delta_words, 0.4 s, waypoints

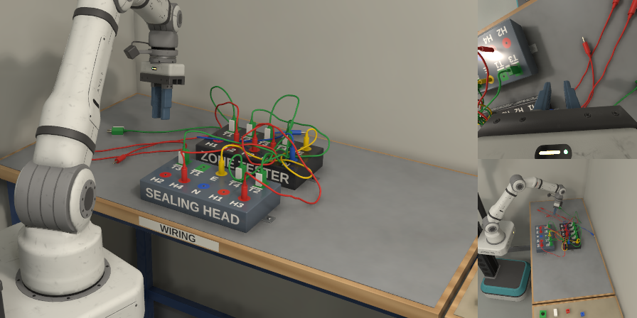R -172 683 1660, -3 96 -27, -70 17 70, 23. Base. Camera 805, 1 43 90, 100 -2 0

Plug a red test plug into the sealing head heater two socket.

R left 60 down 40 away 7 tipnear 15 ccw 10 tipleft 19 B500500500
